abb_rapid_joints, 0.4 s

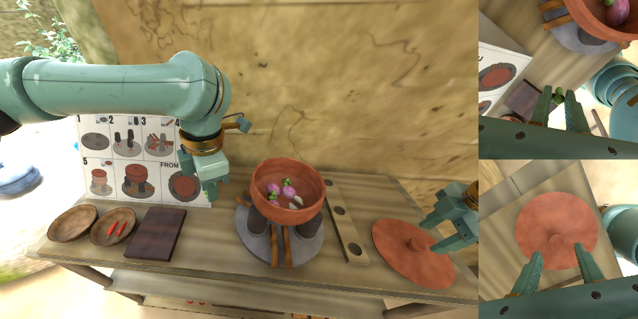R joints 119 87 -109 121 -124 106 -74, 399 -413 903, 1 0 -100, -96 27 -1, 48. L joints 118 29 -91 116 142 -111 62, 414 86 993, -1 2 -100, -87 -49 0, 20. Torso joints 240. Base. Head 5 41. Camera 193 7 1281, 75 6 -66, 8 -100 0
T_ROB_R: MoveAbsJ [119.2,86.9,-108.7,121.1,-123.7,105.8,-74.0], vmax, fine, tool0;
T_ROB_R: g_MoveTo 47.7;
T_ROB_L: MoveAbsJ [118.1,29.2,-91.2,116.4,141.6,-110.8,62.3], vmax, fine, tool0;
T_ROB_L: g_MoveTo 20.2;
Set_torso [239.8];
Set_base [0.0,0.0,0.0];
Set_head [4.7,41.3];

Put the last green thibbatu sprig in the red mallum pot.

T_ROB_R: MoveAbsJ [119.2,86.9,-108.7,121.1,-123.6,105.7,-74.1], vmax, fine, tool0;
T_ROB_L: MoveAbsJ [120.9,7.2,-91.1,97.0,143.7,-109.0,63.8], vmax, fine, tool0;
T_ROB_L: g_MoveTo 15.3;
